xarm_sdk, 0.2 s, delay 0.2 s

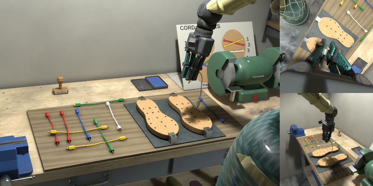R 693 -368 1070, 1 23 -97, 100 2 1, 13. Camera -191 627 1652, 67 -58 -46, -62 -78 8
arm.set_servo_cartesian([692.9, -367.9, 1070.3, 179.2, -13.5, 91.2])
arm.set_gripper_position(98)

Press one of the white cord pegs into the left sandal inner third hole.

arm.set_servo_cartesian([709.3, -408.4, 1030.4, 179.4, 1.0, 75.7])
arm.set_gripper_position(0)
